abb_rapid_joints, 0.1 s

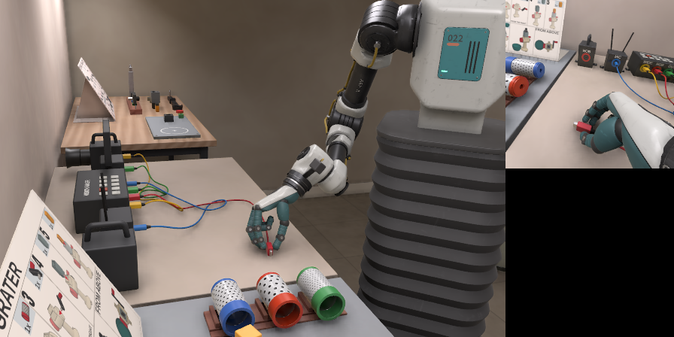R joints -37 17 118 -28 -47 98, 293 -342 20, 44 17 -88, 48 -88 7, 16, tips 15 31 125, 24 61 126, 6 63 125, -10 40 66, -21 39 59. Torso joints 417. Base. Camera 1167 -45 503, -88 -35 -32, -38 93 4
MoveAbsJ [-37.3,16.7,118.4,-27.9,-46.6,98.1], vmax, fine, tool0;
g_MoveTo 16.2;
Set_thumb [15.0,30.9,124.6];
Set_index [23.6,60.8,125.8];
Set_middle [6.1,63.5,125.2];
Set_ring [-9.6,40.1,65.7];
Set_little [-21.3,38.9,59.4];
Set_torso [416.7];
Set_base [0.0,0.0,0.0];

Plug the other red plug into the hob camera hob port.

MoveAbsJ [-37.1,16.5,117.9,-28.1,-46.3,98.1], vmax, fine, tool0;
g_MoveTo 7.2;
Set_thumb [15.0,35.9,124.5];
Set_index [23.6,54.8,125.8];
Set_middle [6.1,58.4,125.2];
Set_ring [-9.7,40.2,65.8];
Set_little [-20.8,39.1,59.2];
